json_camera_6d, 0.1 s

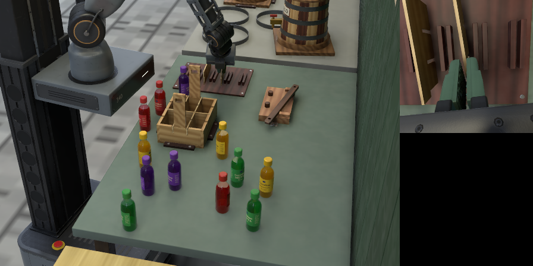R 76 -230 1980, 7 46 89, 99 7 -12, 6. Base. Camera 993, -1 -83 -56
{"arm": {"position": [0.076, -0.230, 1.980], "rotation": [0.117, -0.886, 0.449, 0.990, 0.071, -0.118], "gripper": 0.006}, "base": [0.000, 0.000, 0.000]}

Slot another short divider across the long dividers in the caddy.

{"arm": {"position": [0.076, -0.230, 1.980], "rotation": [0.117, -0.885, 0.450, 0.990, 0.071, -0.118], "gripper": 0.000}, "base": [0.000, 0.000, 0.000]}
